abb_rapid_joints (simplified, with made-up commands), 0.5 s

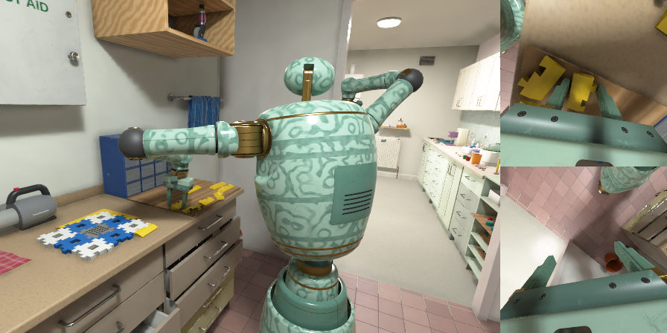R joints 36 137 -19 114 164 -99 34, 326 -467 328, 0 0 -100, 0 100 0, 110. L joints 96 70 -103 117 98 -89 35, 447 355 25, 8 9 -99, 67 74 12, 52. Torso joints 235. Base. Camera -579 627 445, 83 -50 -24, -51 -86 4
T_ROB_R: MoveAbsJ [35.5,137.1,-19.4,113.9,163.9,-99.3,33.6], v10, fine, tool0;
T_ROB_R: g_MoveTo 110.0;
T_ROB_L: MoveAbsJ [96.0,70.1,-103.3,117.2,98.1,-89.3,35.0], v10, fine, tool0;
T_ROB_L: g_MoveTo 52.3;
Set_torso [234.6];
Set_base [0.0,0.0,0.0];

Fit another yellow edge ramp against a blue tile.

T_ROB_R: MoveAbsJ [35.4,137.2,-19.3,113.8,163.9,-99.4,33.6], v10, fine, tool0;
T_ROB_L: MoveAbsJ [95.7,69.9,-103.4,117.1,97.6,-89.2,34.9], v10, fine, tool0;
T_ROB_L: g_MoveTo 37.3;
Set_base [0.1,0.0,0.0];
